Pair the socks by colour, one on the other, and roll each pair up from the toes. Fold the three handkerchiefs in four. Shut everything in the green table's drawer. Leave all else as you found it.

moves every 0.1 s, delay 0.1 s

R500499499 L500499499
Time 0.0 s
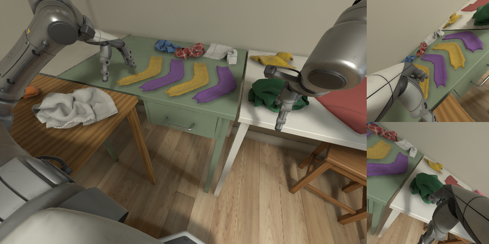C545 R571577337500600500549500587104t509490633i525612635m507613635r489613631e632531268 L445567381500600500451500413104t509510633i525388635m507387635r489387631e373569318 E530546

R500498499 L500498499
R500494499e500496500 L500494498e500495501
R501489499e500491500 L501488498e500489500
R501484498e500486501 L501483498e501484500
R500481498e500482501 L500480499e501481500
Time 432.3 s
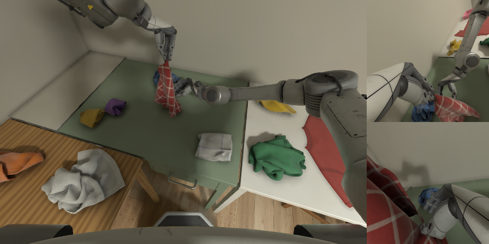C553 R489633397414550505505500600032t515526634i525575636m506575635r489576632e596571327 L485581390500600499421500439000t517456635i526446636m505449635r489449632e420485316 E500553

Lt506460478
R499498498 Lt506460478
Lt506459478
Lt506459478
Lt506460478
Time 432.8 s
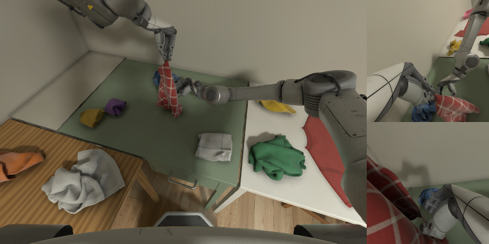C553 R489633398414550505505499600032t515526634i525575636m506575635r489576632e596571327 L485581390500600499421500439000t517456635i526446636m505449635r489449632e420485316 E500553

Lt506460478
Lt506460478
Lt506459478
Lt506459478
Lt506460478
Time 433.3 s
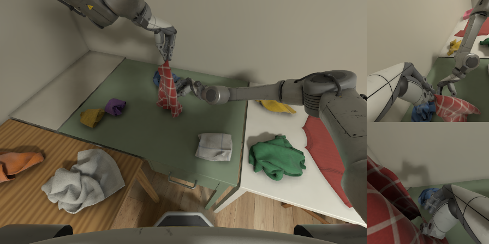C553 R489633398414550505505499600032t515526634i525575636m506575635r489576632e596571327 L485581390500600499421500439000t517456635i526446636m505449635r489449632e420485316 E500553

Lt506460478
R499499498 Lt506460478
R495499499 Lt506459478
R491500501 Lt506459478
R489500502 Lt506460478
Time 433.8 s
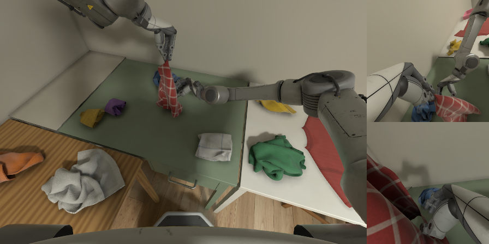C553 R488633398414550505505499600032t515526634i525575636m506575635r489576632e594572327 L485581390500600499421500439000t517456635i526446636m505449635r489449632e419485316 E500553

R488501502 Lt506460478
R489500502 Lt506460478
R491500501 Lt506459478
R496499501 Lt506459478
R498499499 Lt506460478
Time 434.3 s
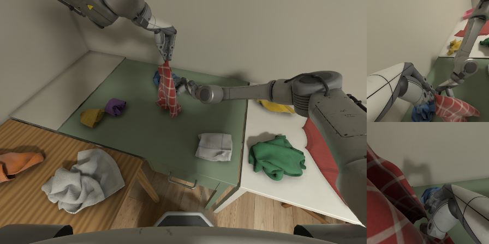C553 R483634400414550505505499600032t515526634i525575636m506575635r489576632e589573329 L485581390500600499421500439000t517456635i526446636m505449635r489449632e420485316 E500553

Lt506460478
Lt506460478
Lt506459478
Lt506459478
Lt506460478
